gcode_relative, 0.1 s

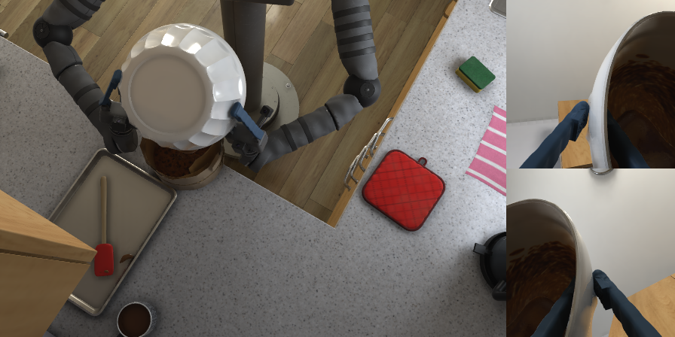R 462 -218 1223, -26 24 93, -2 -97 24, 5. L 510 34 1222, -10 -23 97, -29 -92 -25, 6. Camera 883 115 2120, -26 -2 -97, -10 100 0

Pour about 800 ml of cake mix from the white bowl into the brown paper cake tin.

T1 G91 G1 X-0.1 Y0.3 Z-0.5 A-0.1 B-0.4 C0.0 S0.0
T2 G91 G1 X-1.2 Y0.3 Z-0.5 A0.3 B-0.4 C0.0 S0.1
